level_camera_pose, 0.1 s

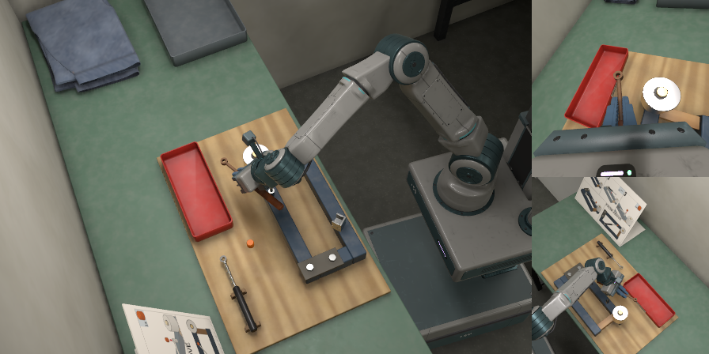R -155 1338 833, -53 74 41, 69 9 72, 7. Camera 1475, -6 85 52, 100 7 0
R461834458447574541569509572007

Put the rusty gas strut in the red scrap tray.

R448835462452573549576506565000
